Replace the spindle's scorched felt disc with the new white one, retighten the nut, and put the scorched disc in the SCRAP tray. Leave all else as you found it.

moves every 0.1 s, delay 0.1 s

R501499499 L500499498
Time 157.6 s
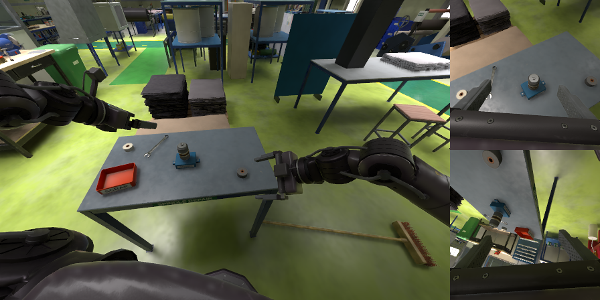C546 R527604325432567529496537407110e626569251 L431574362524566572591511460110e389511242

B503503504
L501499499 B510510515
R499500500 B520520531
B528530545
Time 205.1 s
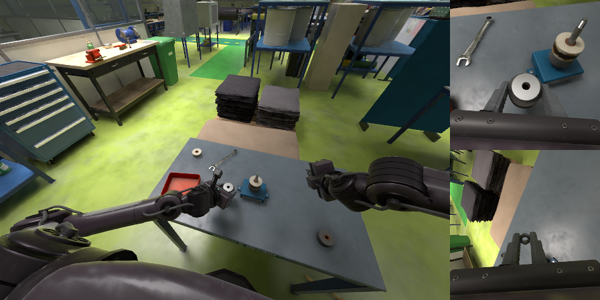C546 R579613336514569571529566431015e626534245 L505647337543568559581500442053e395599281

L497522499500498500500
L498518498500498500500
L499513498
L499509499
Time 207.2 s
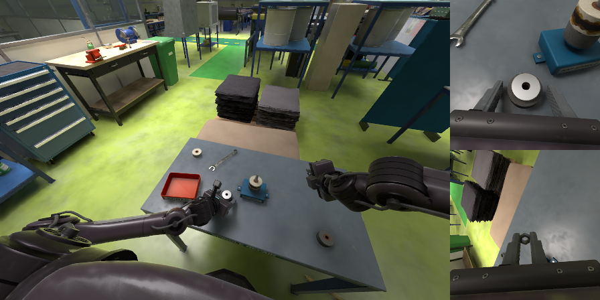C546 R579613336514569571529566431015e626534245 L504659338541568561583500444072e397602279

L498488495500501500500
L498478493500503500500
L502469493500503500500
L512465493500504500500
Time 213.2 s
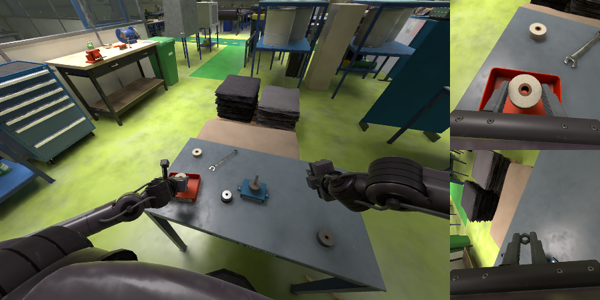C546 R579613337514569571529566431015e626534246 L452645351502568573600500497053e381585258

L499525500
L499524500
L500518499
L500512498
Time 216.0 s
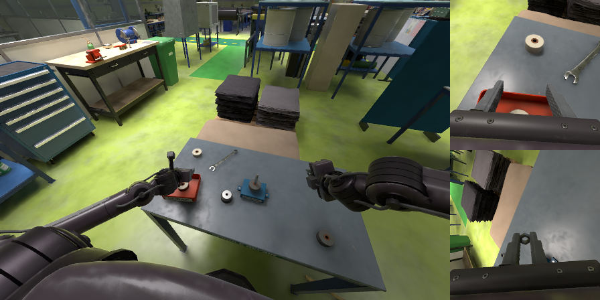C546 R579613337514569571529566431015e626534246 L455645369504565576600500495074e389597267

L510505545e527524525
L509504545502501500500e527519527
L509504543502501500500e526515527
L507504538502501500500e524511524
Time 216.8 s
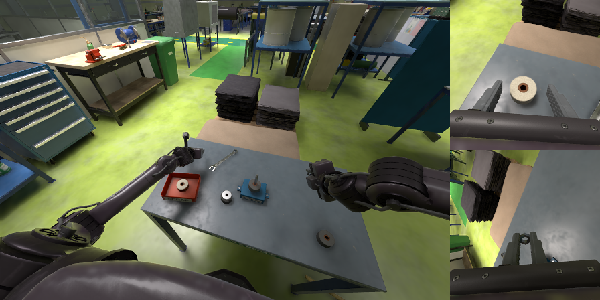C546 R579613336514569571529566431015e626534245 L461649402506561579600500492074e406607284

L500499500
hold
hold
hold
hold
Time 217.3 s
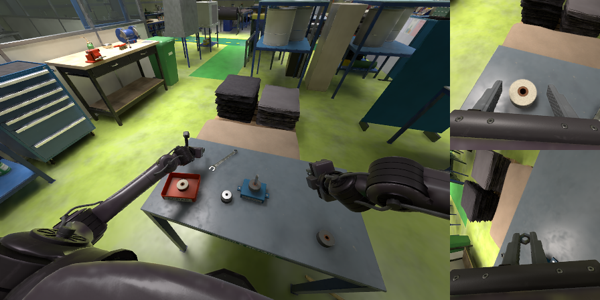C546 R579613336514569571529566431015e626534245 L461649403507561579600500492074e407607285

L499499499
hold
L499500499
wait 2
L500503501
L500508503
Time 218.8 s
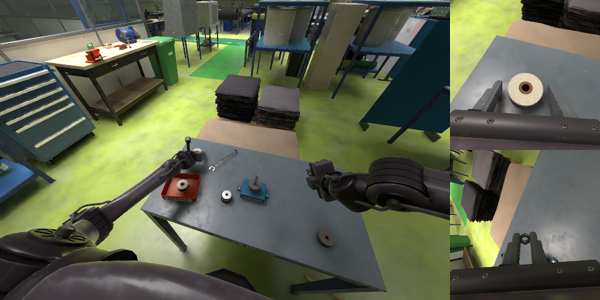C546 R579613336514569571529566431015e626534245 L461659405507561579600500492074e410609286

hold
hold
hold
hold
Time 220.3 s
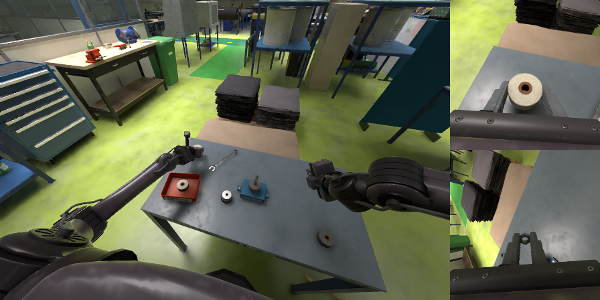C546 R579613336514569571529566431015e626534245 L464648403512561578599500484052e407607286

L534476472500509500500
L537480470500508500500
L538482469500508500500
L538484468500509500500e506506498
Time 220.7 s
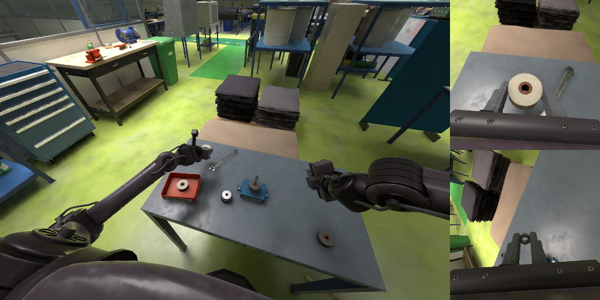C546 R579613336514569571529566431015e626534245 L481638389524561575595500470052e405607284

L538485468500509499500e508508498
L539485467500509499500e509508501
L538484468500509500500e511507503
L538484468500508500500e514508503
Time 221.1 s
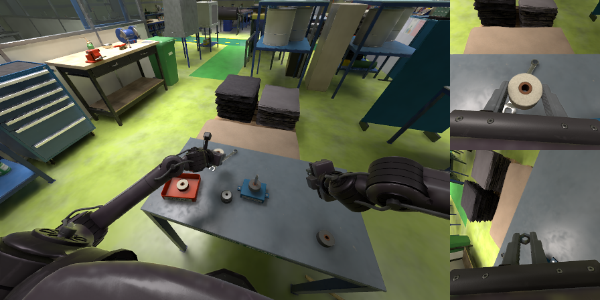C546 R579613336514569571529566431015e626534245 L498631375534561571590500457052e408610284

L538485468500508500500e516509503
L538485467500509500500e518510504
L537484468500509500500e521510505
L537485468500509500500e524511505
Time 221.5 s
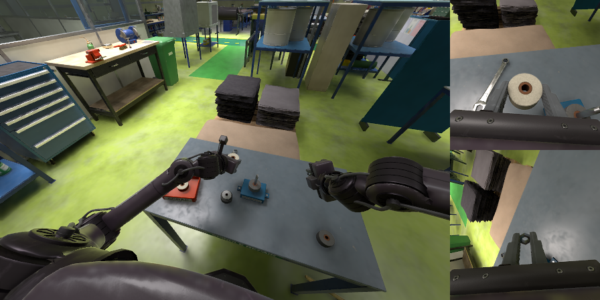C546 R579613336514569571529566431015e626534245 L515624362543561567584500446052e416614285

L538485467500509500500e527511505
L536486468500509500500e528510504
L532490472500508499500e523507504
L526496477500507499500e516503503
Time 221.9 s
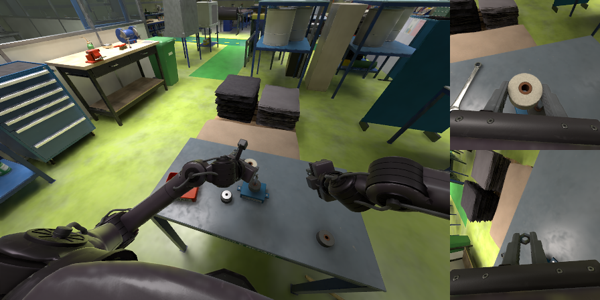C546 R579613336514569571529566431015e626534245 L531619348551561560576500435052e426617287

L515503486500506500500e505500503
L505507494500504500500
L500506498
hold
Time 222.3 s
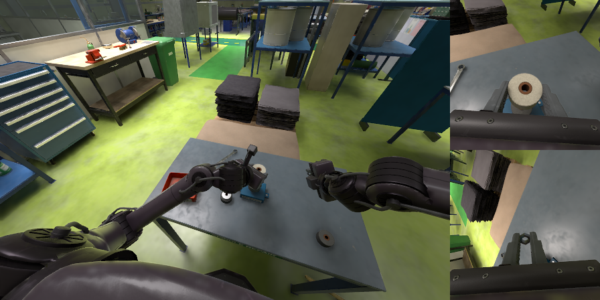C546 R579613336514569571529566431015e626534245 L536621345555561557572500431052e426617288

hold
hold
L499502499
L499504499
L499506500
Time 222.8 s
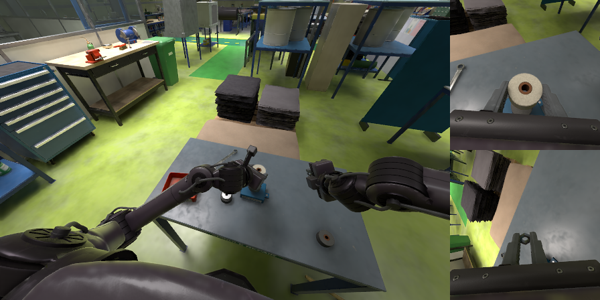C546 R579613336514569572529566431015e626534245 L535622345555561557572500431052e425616288

L499507500
L499510499
L499515499
L498521499
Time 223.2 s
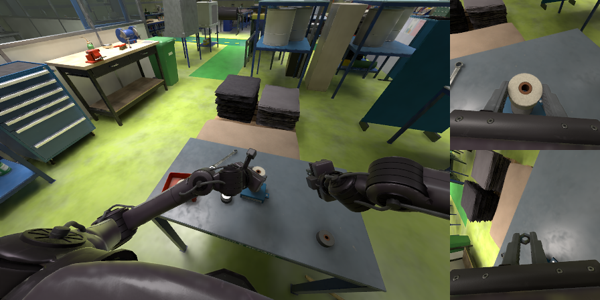C546 R579613336514569571529566431015e626534245 L536626345555561557572500431052e422614290

L498527499
L499535499
L499528499e500502496
L499517499
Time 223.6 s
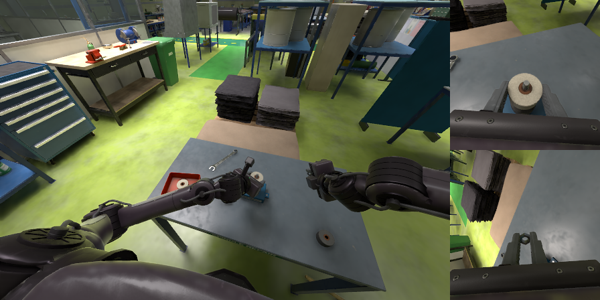C546 R579613336514569571529566431015e626534245 L535637345555561557572500431052e418612290

L499511499
L499504499
hold
hold
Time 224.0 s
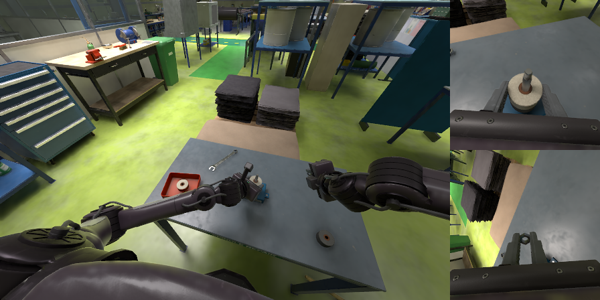C546 R579613336514569571529566431015e626534245 L535641345555561557572500431052e418612290

L500500499500500500522
hold
hold
hold
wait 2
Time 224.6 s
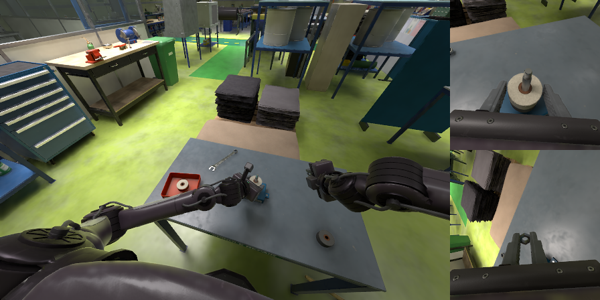C546 R579613336514569571529566431015e626534245 L535641345555561557572500431074e418612290

L498498498
L496497496
L492495493500499500500
L485493487499497501500
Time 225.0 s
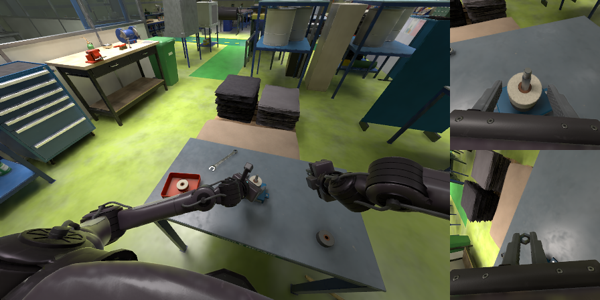C546 R579613336514569571529566431015e626534245 L534640344555561557572500431074e416611290

L478493483498496501500
L469498484498495502500
L462505487498494502500
L459511491498494502500
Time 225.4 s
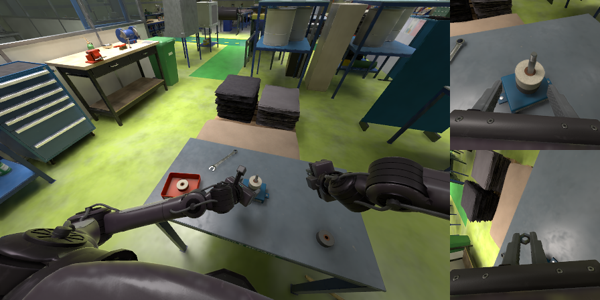C546 R579613336514568572529566431015e626534245 L523639337549564559577500436074e406606286

L459516495498494502500
L464516498498495501500e477484488
L471513498498496501500
L481508498499497501500
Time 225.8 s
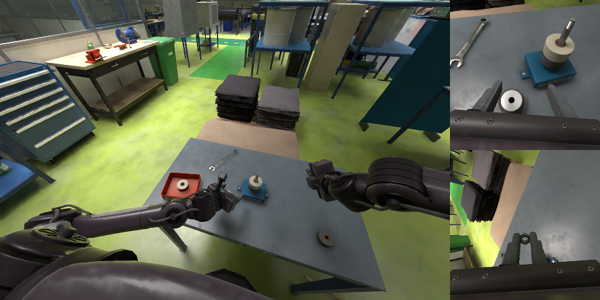C546 R579613336514569571529566431015e626534245 L507645336543567560582500442074e395598281

L489504499500498501500
L495502499
hold
hold
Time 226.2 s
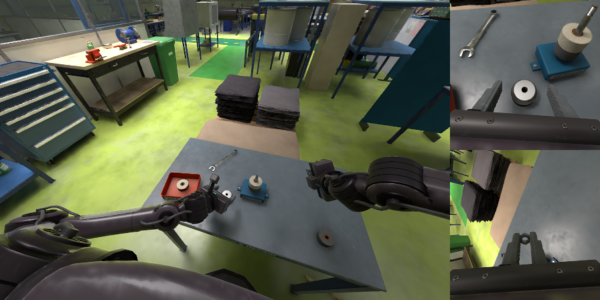C546 R579613336514569571529566431015e626534246 L503647336541568561583500444074e393596280

L501503500
L502507502
L503512503
L504517504
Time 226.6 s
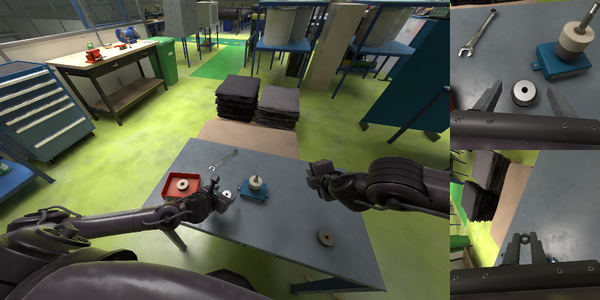C546 R579613336514569571529566431015e626534246 L503649336541568561583500444074e395598281

L503518503
L500518500
L499514499
L499509499
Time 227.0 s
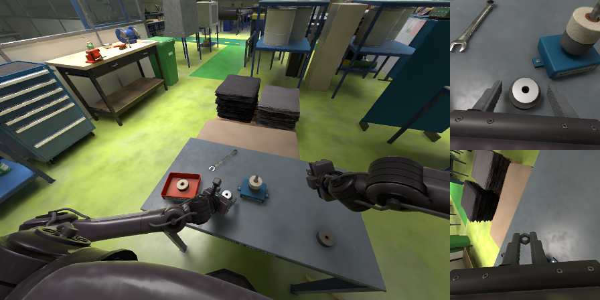C546 R579613336514569571529566431015e626534245 L504657338541568561583500444074e397601280

L500504498
L500501499
hold
L500499500500500500473
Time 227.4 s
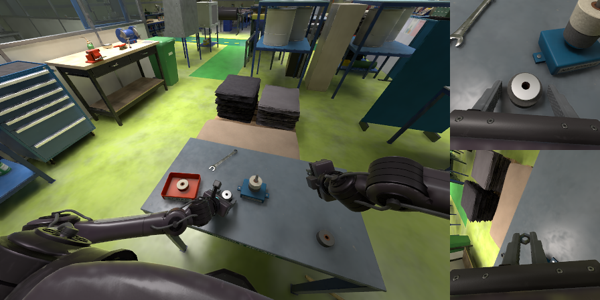C546 R579613336514569571529566431015e626534246 L504659338541568561583500444074e397601280

hold
hold
hold
hold
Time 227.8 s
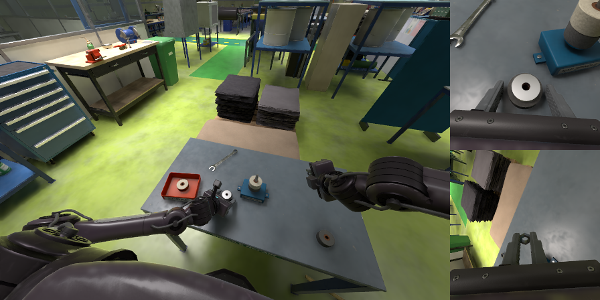C546 R579613336514569571529566431015e626534245 L504659338541568561583500444054e397601280

hold
hold
L499500498500500500492
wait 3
L500495499
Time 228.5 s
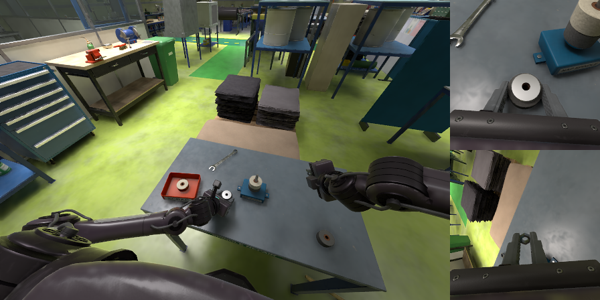C546 R579613336514569571529566431015e626534245 L504659338541568561583500444053e397601280

L500490499
L500484500500501500500
L500481499
L500480499500501500500
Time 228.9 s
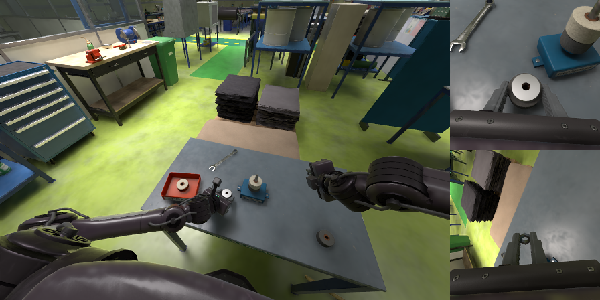C546 R579613336514569571529566431015e626534245 L504653338541568560582500443053e396599281

L500480499500502500500
L500480499
L500481499500501499500
L500481499
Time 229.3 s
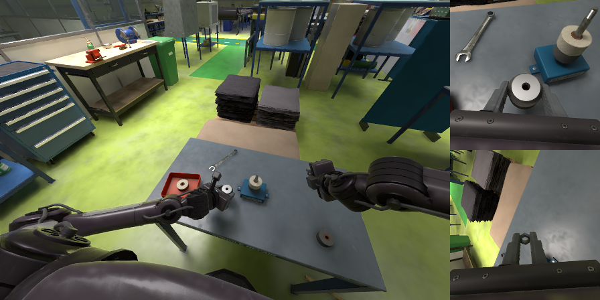C546 R579613336514569571529566431015e626534245 L505646337543568559581500442053e394597282

L500481498500502500500
L500481499
L500480499500501500500
L500480499500501500500
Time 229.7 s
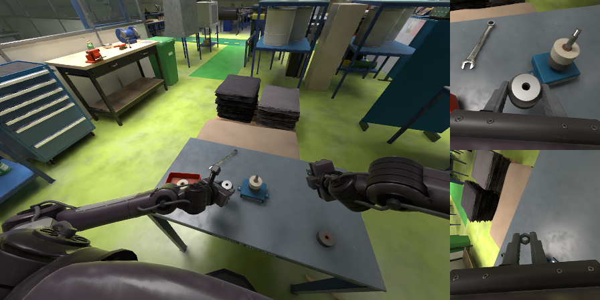C546 R579613336514569571529566431015e626534245 L504636337544568558580500440053e393595283

L500481499500501500500
L501481498500502500500
L501481499
L501481499500501500500
